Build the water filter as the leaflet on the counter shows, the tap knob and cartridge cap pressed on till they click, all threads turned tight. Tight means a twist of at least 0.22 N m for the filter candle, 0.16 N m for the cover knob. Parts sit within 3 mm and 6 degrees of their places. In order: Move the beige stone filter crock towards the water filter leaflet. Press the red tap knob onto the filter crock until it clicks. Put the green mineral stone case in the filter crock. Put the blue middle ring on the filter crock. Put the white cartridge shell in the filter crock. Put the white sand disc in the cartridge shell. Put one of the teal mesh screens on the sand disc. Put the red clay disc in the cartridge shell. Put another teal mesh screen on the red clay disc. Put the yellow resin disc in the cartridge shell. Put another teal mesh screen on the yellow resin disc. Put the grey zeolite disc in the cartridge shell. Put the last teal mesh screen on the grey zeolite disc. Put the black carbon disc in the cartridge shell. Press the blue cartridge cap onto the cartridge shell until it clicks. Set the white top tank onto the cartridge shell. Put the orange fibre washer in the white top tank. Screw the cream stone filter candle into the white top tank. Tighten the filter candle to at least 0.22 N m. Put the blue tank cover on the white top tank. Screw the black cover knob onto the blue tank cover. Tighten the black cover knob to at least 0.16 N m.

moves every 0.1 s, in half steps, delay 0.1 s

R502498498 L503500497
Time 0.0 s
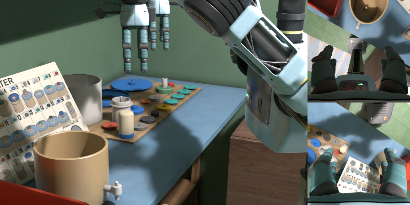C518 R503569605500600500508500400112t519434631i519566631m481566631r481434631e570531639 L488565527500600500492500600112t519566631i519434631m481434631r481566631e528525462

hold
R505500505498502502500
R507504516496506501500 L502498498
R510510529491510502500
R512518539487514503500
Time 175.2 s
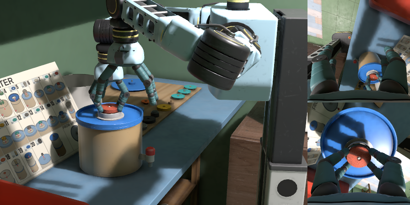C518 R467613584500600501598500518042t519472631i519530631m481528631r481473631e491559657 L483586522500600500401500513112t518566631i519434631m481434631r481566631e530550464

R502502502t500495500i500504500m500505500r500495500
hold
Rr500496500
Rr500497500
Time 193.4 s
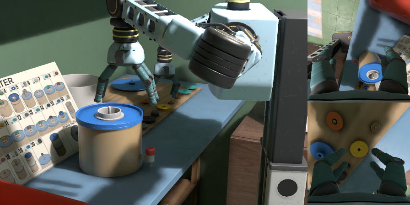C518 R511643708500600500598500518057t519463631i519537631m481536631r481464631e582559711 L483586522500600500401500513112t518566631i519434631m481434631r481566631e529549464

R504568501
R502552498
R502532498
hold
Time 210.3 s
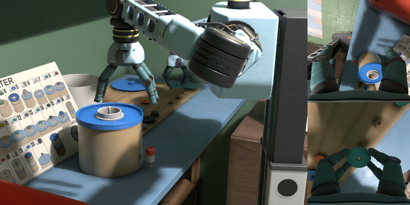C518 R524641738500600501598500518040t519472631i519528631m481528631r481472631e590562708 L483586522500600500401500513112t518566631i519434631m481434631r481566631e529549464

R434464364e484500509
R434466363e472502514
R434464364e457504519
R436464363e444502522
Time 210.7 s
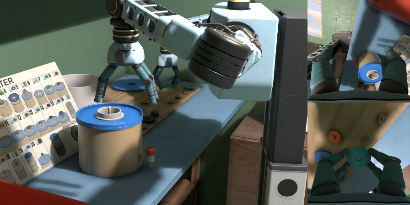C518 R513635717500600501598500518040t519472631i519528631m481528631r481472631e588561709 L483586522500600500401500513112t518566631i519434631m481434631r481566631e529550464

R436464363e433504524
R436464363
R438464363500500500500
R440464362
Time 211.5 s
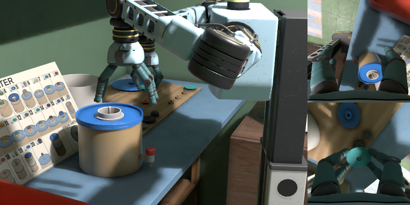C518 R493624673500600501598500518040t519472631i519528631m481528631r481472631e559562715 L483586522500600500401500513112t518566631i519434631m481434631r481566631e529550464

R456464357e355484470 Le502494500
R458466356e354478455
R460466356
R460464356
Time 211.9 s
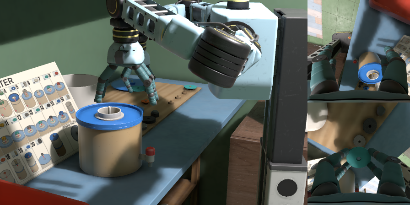C518 R486619651500600501598500518040t519472631i519528631m481528631r481472631e536559711 L483586522500600500401500513112t518566631i519434631m481434631r481566631e530549464

R460464356
R461466354
R461466354
R461468354
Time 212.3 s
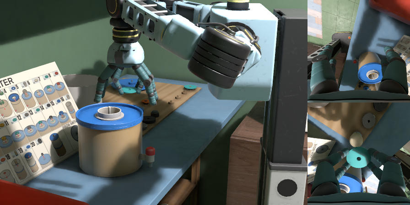C518 R479613628500600501598499518040t519472631i519528631m481528631r481472631e514556698 L483586522500600500401500513112t518566631i519434631m481434631r481566631e530549464

R463468354
R461470354
R462474356e437480367
R465478369
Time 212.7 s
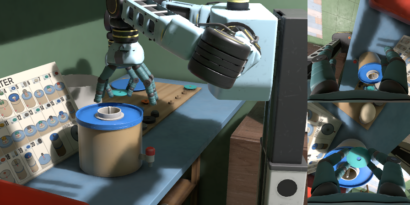C518 R473608604501600501598499518040t519472631i519528631m481528631r481472631e499554679 L483586522500600500401500513112t518566631i519434631m481434631r481566631e530549464

R470482387
R479486420
R487490448
R493494474
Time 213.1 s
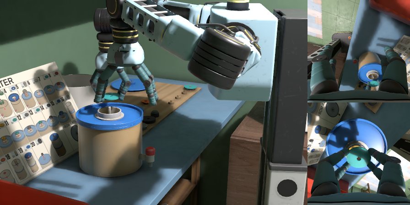C518 R468606587501600501598499518040t519472631i519528631m481528631r481472631e492551660 L483586521500600500401500513112t518566631i519434631m481434631r481566631e530549464

R496496489
R499498496500500502500
hold
hold
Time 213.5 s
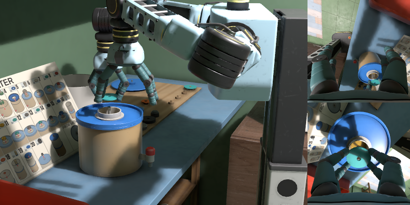C518 R467605584500600500598500518040t519472631i519528631m481528631r481472631e492551657 L483586522500600500401500513112t518566631i519434631m481434631r481566631e530549464

hold
hold
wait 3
R503500505
R503500507
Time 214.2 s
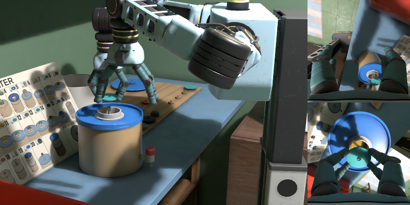C518 R467605584500600501598500518040t519472631i519528631m481528631r481472631e492551656 L483586522500600500401500513112t518566631i519434631m481434631r481566631e530549464

hold
hold
hold
hold
R504520501
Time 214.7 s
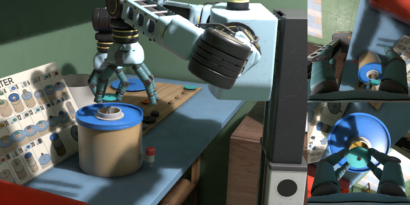C518 R467605585500600501598500518040t519472631i519528631m481528631r481472631e492551657 L483586522500600500401500513112t518566631i519434631m481434631r481566631e530549464

R506540501498500500500
R506548501
R503542503t499506499i501491498m501491498r501510498
R502526502t500502500i500497500m500497500r500503500
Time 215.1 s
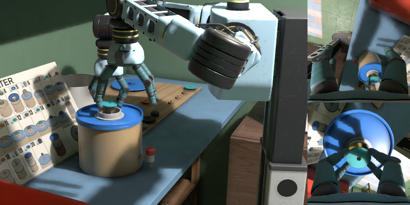C518 R468611585500600500598500518040t519472631i519528631m481528631r481472631e491553657 L483586522500600500401500513112t518566631i519434631m481434631r481566631e530549464

Rt500499500i500501500m500501500r500499500
R504504501t500497500i500503500m500503500r500497500
Rt500495500i500504500m500504500r500496500
hold
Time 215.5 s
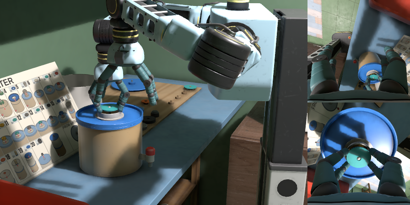C518 R467613584500600500598500518045t519470631i519531631m481530631r481470631e491555657 L483586522500600500401500513112t518566631i519434631m481434631r481566631e530549464

Rt500498500r500497500
hold
hold
hold
R504476511t500497500i500504500m500504500r500496500
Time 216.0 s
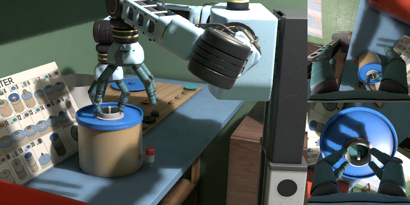C518 R468614584500600500598500518050t519467631i519533631m481533631r481467631e491555657 L483586522500600500401500513112t518566631i519434631m481434631r481566631e530549464

R509456525
R519456562t500497500m500504500
R529474599t500498500
R537496627
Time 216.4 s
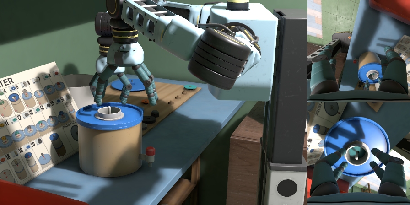C518 R469608589500600500598500518056t519464631i519536631m481536631r481464631e492553661 L483586521500600501401500513112t518566631i519434631m481434631r481566631e530549464

R543510641500500500500
R544518643
R545526641
R543538637
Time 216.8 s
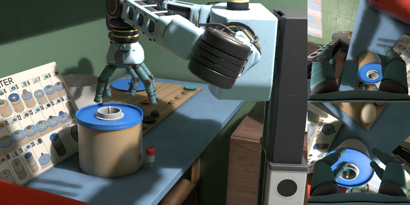C518 R475610611499600499598501518057t519463631i519537631m481537631r481463631e500554681 L483586522500600501401500513112t518566631i519434631m481434631r481566631e530549464

R542548634
R542554634
R542558634
R540562632
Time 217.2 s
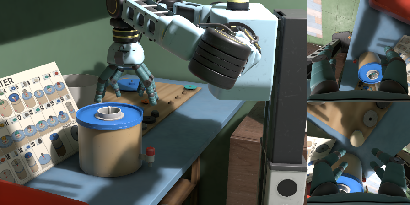C518 R481617632499600499598501518058t519463631i519537631m481537631r481463631e515558699 L483586522500600501401500513112t518566631i519434631m481434631r481566631e530549464

R540566626
R533578600e589518542
R525588571e556514523
R516582540e525516508
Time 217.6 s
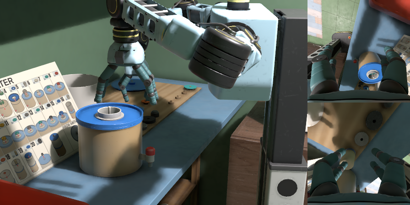C518 R486628651500600499598501518058t519463631i519537631m481537631r481463631e533562710 L484586522500600501401500513112t518566631i519434631m481434631r481566631e530549464

R508566520
R505542507
R504524501
hold
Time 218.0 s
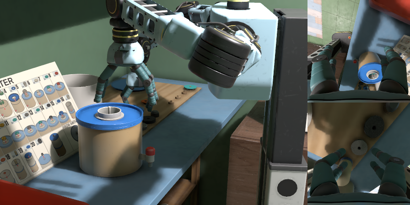C518 R487639655500600500598500518058t519463631i519537631m481537631r481463631e536564711 L483586522500600500401500513112t518566631i519434631m481434631r481566631e530549464

hold
R502500500
hold
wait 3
R500500498
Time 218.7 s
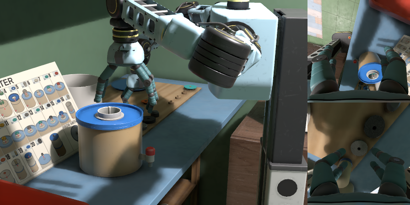C518 R487639655500600500598500518058t519463631i519537631m481537631r481463631e536565711 L483586522500600500401500513112t518566631i519434631m481434631r481566631e530549464

hold
hold
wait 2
R504518501
R504540501
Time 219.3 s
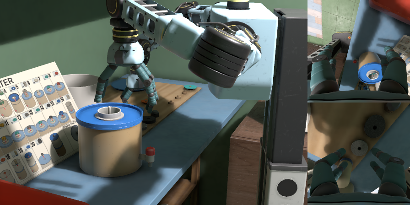C518 R487640655500600500598500518058t519463631i519537631m481537631r481463631e535565711 L483586522500600500401500513112t518566631i519434631m481434631r481566631e530549464

R504564501
R504574501
R504568501
R504552501
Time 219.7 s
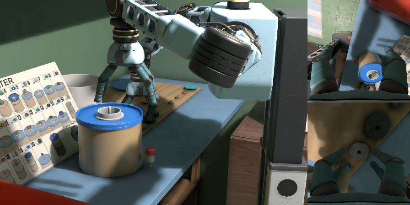C518 R487648655500600500598500518058t519463631i519537631m481537631r481463631e534567710 L483586522500600500401500513112t518566631i519434631m481434631r481566631e530549464

R502530498
R502514500
hold
Rt500505500i500495500m500495500r500505500
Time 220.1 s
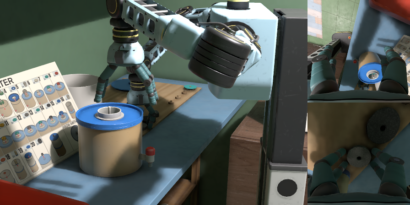C518 R487655655500600500598500518058t519463631i519537631m481537631r481463631e532570709 L483586522500600500401500513112t518566631i519434631m481434631r481566631e530549464

hold
Rt500505500m500495500
Rt500505500i500495500m500495500r500505500
Rt500505500i500495500m500495500r500505500
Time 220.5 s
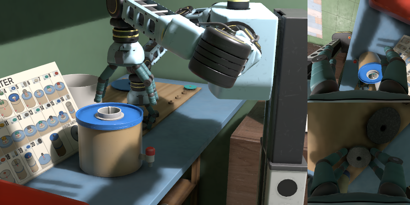C518 R487655655500600500598500518050t519468631i519533631m481533631r481467631e532570709 L483586522500600500401500513112t518566631i519434631m481434631r481566631e530549464

Rt500505500i500495500m500495500r500505500
Rt499500500i500495500m500495500r500505500
Rt500499500i500500499m500500499r500505500
Rt500502499i500497499m500497499r500503499
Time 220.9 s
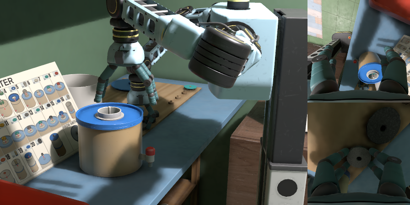C518 R487655655500600500598500518044t519471631i519531631m481530631r481471631e532570709 L483586522500600500401500513112t518566631i519434631m481434631r481566631e530549464

Rt500507499i500492498m500492498r500507498
Rt500510498i500487497m500486497r500512497
Ri500485497m500485497r500514497
hold
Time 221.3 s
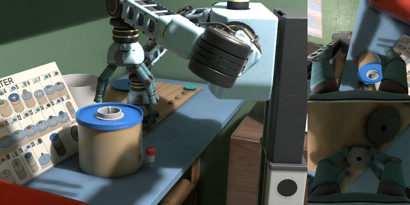C518 R487655655500600500598500518041t519472631i519529631m481529631r481472631e532570709 L483586522500600500401500513112t518566631i519434631m481434631r481566631e530549464

hold
R502476500i500487497m500487497
R502450500
R502424500
R500410498
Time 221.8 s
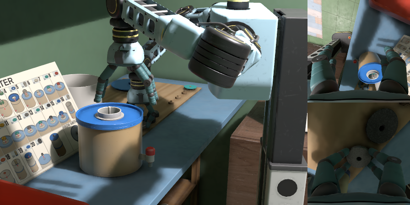C518 R487652655500600500598500518040t519472631i519529631m481528631r481472631e533569709 L483586522500600500401500513112t518566631i519434631m481434631r481566631e530549464

R501404496
R498402491e502468502
R494402472
R487404450
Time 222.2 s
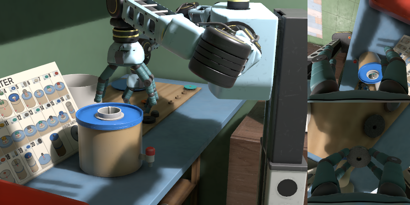C518 R487637654499600500598501518040t519472631i519529631m481528631r481472631e536565711 L483586522500600500401500513112t518566631i519434631m481434631r481566631e530549464

R479412420
R470424395
R467434380
R465438371
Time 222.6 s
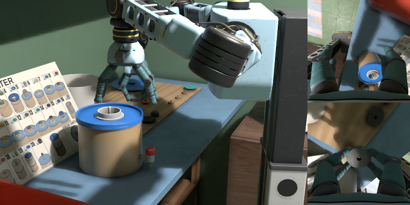C518 R484623644499600500598501518040t519472631i519529631m481528631r481472631e527560707 L483586522500600500401500513112t518566631i519434631m481434631r481566631e530549464

R466442367500500500500e388470404
R466446367e397468393
R466452366
R464456365
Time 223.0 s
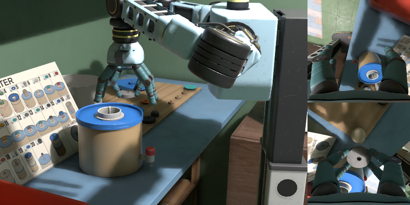C518 R478614623500600501598500518040t519472631i519529631m481528631r481472631e508556693 L483586522500600500401500513112t518566631i519434631m481434631r481566631e530549464

R463462363
R462468365
R466476376
R473482392
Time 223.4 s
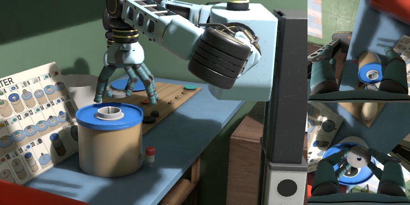C518 R472607601501600501598499518040t519472631i519529631m481528631r481472631e496552673 L483586522500600500401500513112t518566631i519434631m481434631r481566631e530549464

R481488420
R487492450500500502500
R491496475
R496498489
